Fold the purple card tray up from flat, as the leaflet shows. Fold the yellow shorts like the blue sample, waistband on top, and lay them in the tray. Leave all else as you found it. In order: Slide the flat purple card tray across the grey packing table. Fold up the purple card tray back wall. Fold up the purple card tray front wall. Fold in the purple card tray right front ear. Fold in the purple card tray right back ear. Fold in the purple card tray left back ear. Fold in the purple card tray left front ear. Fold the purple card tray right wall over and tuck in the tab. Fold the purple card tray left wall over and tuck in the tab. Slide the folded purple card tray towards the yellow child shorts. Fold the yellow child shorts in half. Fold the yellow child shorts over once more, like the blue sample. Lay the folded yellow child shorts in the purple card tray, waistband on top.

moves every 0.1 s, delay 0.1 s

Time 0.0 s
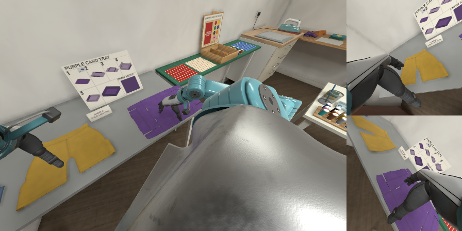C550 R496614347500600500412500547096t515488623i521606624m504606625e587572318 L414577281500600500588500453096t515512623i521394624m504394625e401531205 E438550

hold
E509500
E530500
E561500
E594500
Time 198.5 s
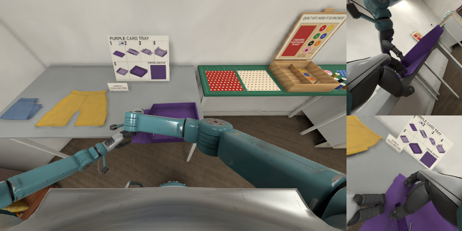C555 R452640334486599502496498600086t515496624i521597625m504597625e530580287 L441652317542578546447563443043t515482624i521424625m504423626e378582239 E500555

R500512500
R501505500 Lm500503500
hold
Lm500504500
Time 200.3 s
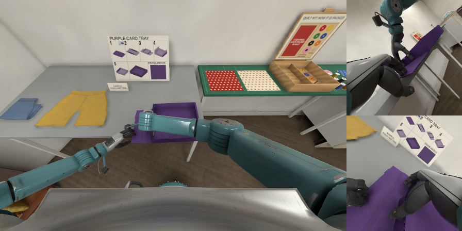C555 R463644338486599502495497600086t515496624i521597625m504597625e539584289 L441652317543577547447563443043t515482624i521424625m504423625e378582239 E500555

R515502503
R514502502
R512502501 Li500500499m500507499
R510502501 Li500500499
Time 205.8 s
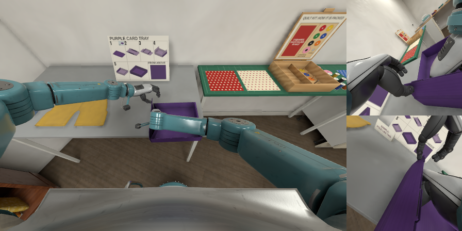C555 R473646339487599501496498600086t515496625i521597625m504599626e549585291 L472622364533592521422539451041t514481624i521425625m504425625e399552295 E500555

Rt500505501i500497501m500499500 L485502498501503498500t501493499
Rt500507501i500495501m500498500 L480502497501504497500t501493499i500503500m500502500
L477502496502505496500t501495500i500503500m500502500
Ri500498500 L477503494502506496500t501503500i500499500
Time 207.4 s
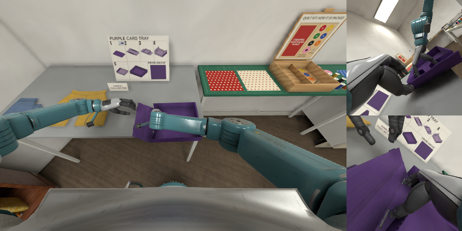C555 R473647340487599501496499600084t515498625i521596626m504598624e549585291 L441627344563576517427566481036t515479625i521428625m504428625e386567278 E500555

L494508486501503496500
L495506490501502497500
L497503496500501498500
hold
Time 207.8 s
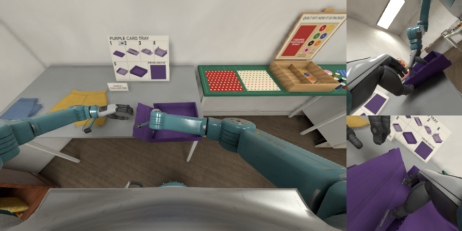C555 R473647340487599501496499600084t515498625i521596626m504598624e549585291 L439629339567572516429569484036t515479625i521428625m504428625e385569276 E500555

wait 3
L500501501
hold
hold
R500505498497500500500 L500501501
R499502497498500501500
R498498498499500501500
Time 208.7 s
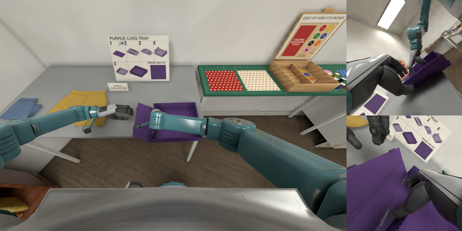C555 R473647339487599501496498600084t515498625i521596626m504599624e549585291 L439629339567572515430569484036t515479625i521428625m504428625e386569276 E500555

R496495498500499500500
R493493499501499500500
R490493499
R489493500
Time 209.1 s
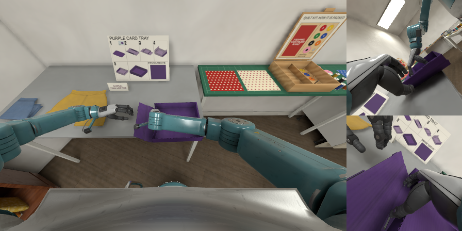C555 R471644338487599502495497600083t515498625i521596626m504597626e548584291 L440629339568572515430569484036t515479625i521428625m504428625e386569276 E500555

R488492499499500500500
R489492500
R489492499
R488492499t500499500i500501500
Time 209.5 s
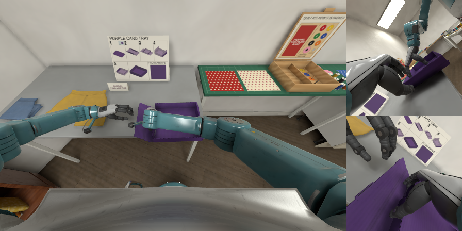C555 R467641338487599501496498600083t515498625i521596626m504597626e544583291 L440629339567572515430569484036t515479625i521428625m504428625e386569276 E500555

R488492500
R493489500t500499500
R498486500
R500484500e503493506
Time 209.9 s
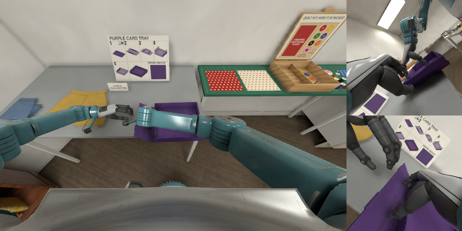C555 R463637338486599501496498600085t515497625i521597626m504597626e541582291 L440629339568572515430569484036t515479625i521428625m504428625e386569276 E500555

R501484500500499500500e505489509
R507487500501494500500e515491510
R514491501501489499500e525494509
R518493501501486499500e529495509
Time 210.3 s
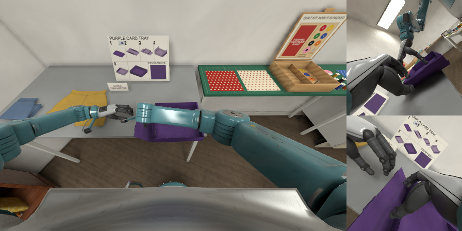C555 R464631338486599502492497600085t515497625i521597626m504597626e544578294 L440629339568572515430569484036t515479625i521428625m504428625e386569276 E500555

R518493501501485499500
R517494501501485498500
R517494501500485498500
R518497501500485499500
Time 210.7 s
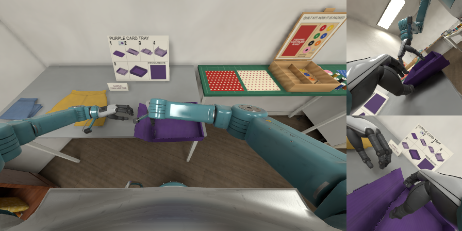C555 R471628338488599501471496596085t515497625i521597626m504597626e556576298 L440629339568572515430569484036t515479625i521428625m504428625e386569276 E500555

R519500501501485499500
R520501501501484499500
R520501502501484499500
R520502502501484499500
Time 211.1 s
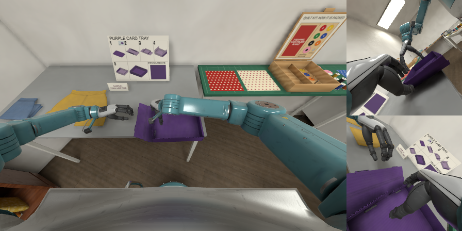C555 R479627339490600500450495586085t515497625i521597626m504597626e567573299 L440629339568572515430569484036t515479625i521428625m504428625e386569276 E500555

R520502501501484498500
R520502501500484498500
R519502501500484498500e518485502
R519502501501485499500e517484502
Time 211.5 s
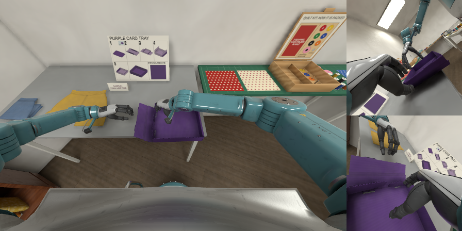C555 R489628339493600499429496570085t515497625i521597626m504597626e578568299 L440629339568572515430569484036t515479625i521428625m504428625e386569276 E500555

R520503501501485499500e516486501
R520507501501483499500
R520511501501482498500
R520513501501482498500
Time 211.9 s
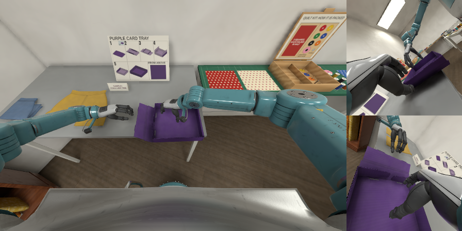C555 R496630340495600500416496554085t515497625i521597626m504597626e583563300 L440629339568572515430569484036t515479625i521428625m504428625e386569276 E500555

R521514501501483498500
R520514501501483498500
R519514500501483498500
R514515501501489499500
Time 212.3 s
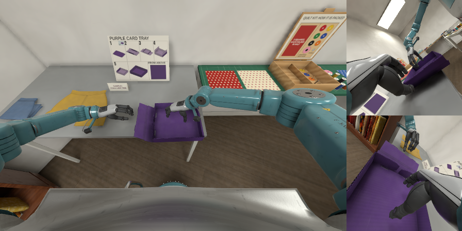C555 R505636340498600500405498531085t515497625i521597626m504597626e586563299 L440629339567572515430569484036t515479625i521428625m504428625e386569276 E500555

R508516501500496500500
R505517500
R504516500
R502513500
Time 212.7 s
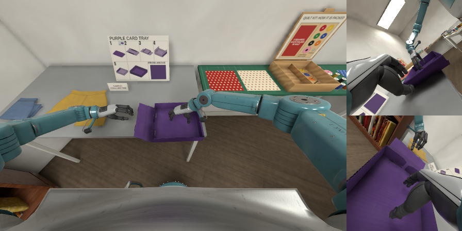C555 R510643340498600500402498521085t515497625i521597626m504597626e586568296 L440629339567572515430569484036t515479625i521428625m504428625e386569276 E500555

R501510500
R500508500
R500508500
R500506499m500501500
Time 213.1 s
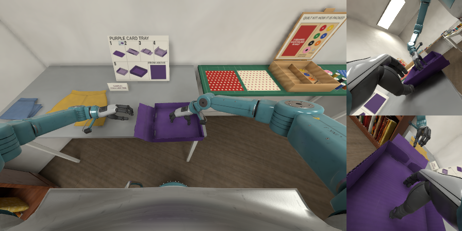C555 R510647340498600500402498522085t515496624i521597626m504596625e585570296 L440629339567572515430569484036t515479625i521428625m504428625e386569276 E500555

hold
L500501501
Rm500503500
L500501501
R501506499t500502500 L500507500500501499500
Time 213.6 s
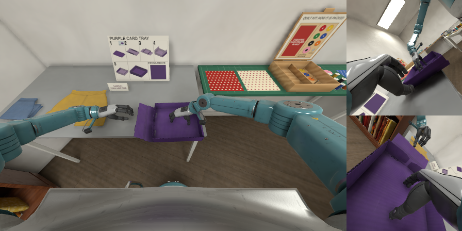C555 R510647341498600501402498522086t515495624i521597626m504596625e585570296 L440629339568572515430569484036t515479625i521428625m504428625e386569276 E500555

R501507499 L500513500
R501508499m499504501 L500516500500500498500
Rt499503501 L500517499500500498500
L500517499
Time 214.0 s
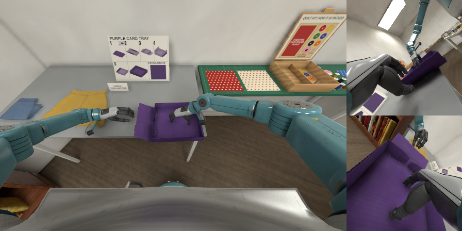C555 R510647341498600501402498522086t516495624i521597626m505596625e585571296 L440634339569571515431571485036t515479625i521428625m504428625e390573278 E500555

Rt499504501 L501516500501500499500
Rm499505501 L504512501
Rm499506501 L508507502
R501509499t499505500m499506500 L509500502500501499500
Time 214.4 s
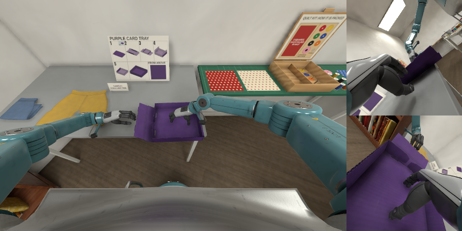C555 R510647341498600501402498522086t515495624i521597626m504596625e585571296 L441640338570569516432572486036t515479625i521428625m504428625e396578279 E500555

Rm499506500 L509496502500501497500
Rm499506500 L509493502500501497500
Rm499506500 L510493501500502497500
Rt498506501 L511494502501502497500
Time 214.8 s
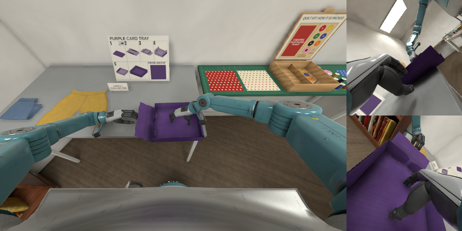C555 R510647341498600501402498522086t516495624i521597626m504596625e585571296 L445638339573567515434574487036t515479625i521428625m504428625e397579280 E500555

L512494502501501496500
L513493502500501496500m500499501
L513493502500501496500
Rt498507502m499505501 L513494502501502497500
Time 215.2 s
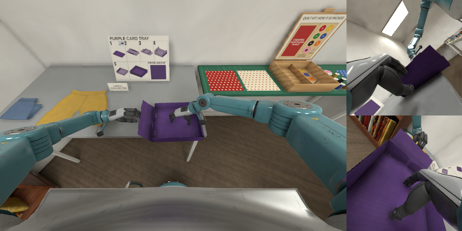C555 R510647341498600501402498522087t515495624i521597626m504598625e585571296 L450635339577563514438578489036t515479625i521428625m504428625e397579280 E500555

L512496502501502497500
L512497502500502497500
Rt498507501m500504501 L513497502500502496500m499499500
Rm500503501 L513498502500503497500
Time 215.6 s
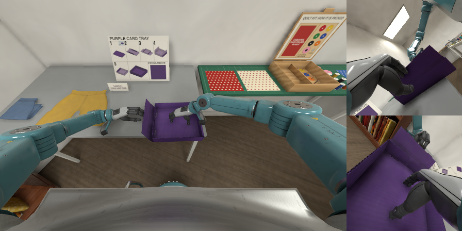C555 R510647341498600501402498522087t515496625i521597626m504599625e585570296 L455632340580559512442581491036t515479625i521428625m504428626e399580282 E500555

L512499502500503498500
Rt498507501 L512499502500502498500m500499500
Rt498508501m500502500 L513500503501502497500
L516501503501503496500
